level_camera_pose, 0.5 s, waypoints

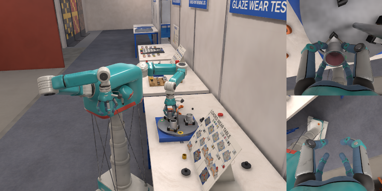R -217 564 1142, 0 100 1, -94 0 -33, 44, tips 0 -29 123, 29 0 123, 0 29 123, -29 0 123. L 168 794 1549, 0 100 1, 49 0 -87, 49, tips 0 32 122, 31 0 122, 0 -30 122, -31 0 122. Base. Camera 897, -2 38 92, 100 4 0
R446641536500600501406500467044t500500500i500500500m500500500r500500500 L542699637500600501549500413049t500500500i500500500m500500500r500500500 B500500500

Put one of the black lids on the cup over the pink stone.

L542695637500600501549500413058t500504501i506500501m500495501r495500501
